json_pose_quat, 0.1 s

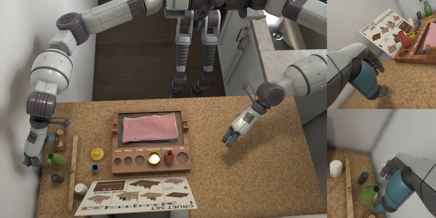R 777 -729 166, 1 1 -100, 83 -56 0, 78, tips 22 9 153, 30 107 154, 6 107 154. L 708 40 133, 23 -19 -95, -72 62 -30, 40, tips 21 -28 153, 30 -88 155, 6 -88 154. Base. Camera 1051 -296 1214, -41 4 -91, 2 100 3
{"right": {"position": [0.777, -0.729, 0.166], "rotation": [0.003, -0.882, -0.471, -0.009], "gripper": 0.078, "thumb": [0.022, 0.009, 0.153], "index": [0.030, 0.107, 0.154], "middle": [0.006, 0.107, 0.154]}, "left": {"position": [0.708, 0.040, 0.133], "rotation": [0.067, -0.412, 0.898, -0.137], "gripper": 0.040, "thumb": [0.021, -0.028, 0.153], "index": [0.030, -0.088, 0.155], "middle": [0.006, -0.088, 0.154]}, "base": [0.000, 0.000, 0.000]}

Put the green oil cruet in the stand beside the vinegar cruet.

{"right": {"position": [0.778, -0.729, 0.164], "middle": [0.005, 0.108, 0.154]}, "left": {"position": [0.710, 0.040, 0.132], "index": [0.030, -0.087, 0.155]}, "base": [-0.001, 0.000, 0.000]}
